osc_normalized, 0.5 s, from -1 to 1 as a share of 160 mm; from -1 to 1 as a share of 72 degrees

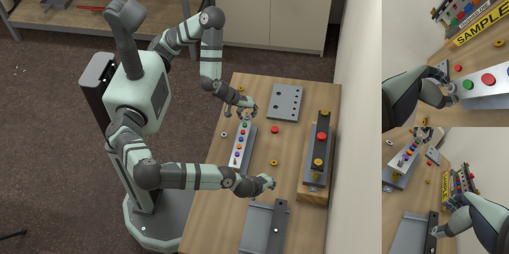R 557 -245 156, 0 0 -100, 50 87 0, 58, tips 13 4 105, 17 74 105, 3 75 106, -10 75 102. L 436 110 111, 0 -1 -100, -87 -50 1, 36, tips 12 -15 104, 20 -64 105, 6 -63 105, -8 -34 55. Base. Camera 685 -955 1461, -27 56 -78, 95 28 -13

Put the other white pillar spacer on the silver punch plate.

[0.000, 0.000, 0.000, 0.000, 0.000, 0.000, -0.46, 0.000, 0.000, 0.000, 0.000, 0.000, 0.000, 0.000, 0.000, 0.000, 0.000, 0.000, 0.000, -0.137, -0.054, 0.281, 0.000, 0.000, 0.000, 0.08, 0.000, 0.000, 0.000, 0.000, 0.000, 0.000, 0.000, 0.000, 0.000, 0.000, 0.000, 0.000, 0.000, 0.000, 0.000]
